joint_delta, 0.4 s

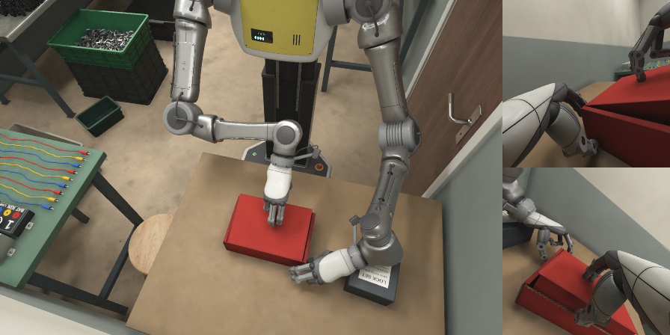R joints 49 10 -78 103 2 -99 92, 549 113 957, 16 0 -99, 99 -2 16, 62, tips 12 12 134, 25 90 135, 7 92 136, -11 44 71. L joints 23 29 -10 80 86 -59 -33, 671 211 888, -1 -58 -82, -75 55 -37, 54, tips 13 -15 134, 25 -86 136, 7 -86 135, -11 -44 72. Torso joints 846. Base. Camera 925 203 1808, -49 -21 -84, -28 96 -7

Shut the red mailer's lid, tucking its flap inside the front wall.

R494502507512518497489512t499491500i500509500m500503499r500500499 L491511507531483511541499t500500500i500500500m500500500r500500499 B500500500
